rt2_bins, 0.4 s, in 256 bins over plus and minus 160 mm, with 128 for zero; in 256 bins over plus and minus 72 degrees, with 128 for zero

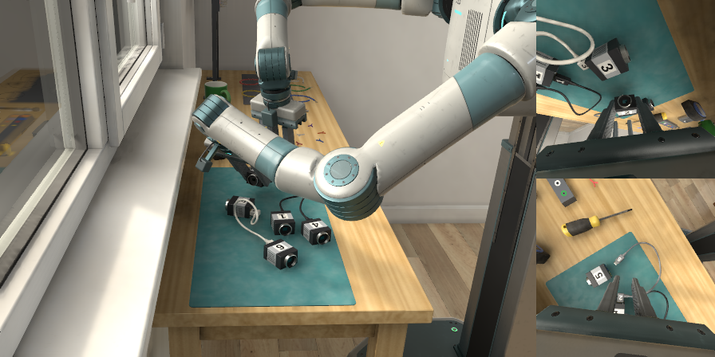R 487 -120 71, -14 -18 -97, -77 64 -1, 28. L 556 -57 52, -36 -53 -77, 82 -57 0, 44. Base. Camera 606 1150 611, -6 -91 -42, -100 5 3

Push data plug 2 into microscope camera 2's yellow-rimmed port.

0 120 105 129 140 109 92 196 130 130 107 128 128 132 189 128 128 128
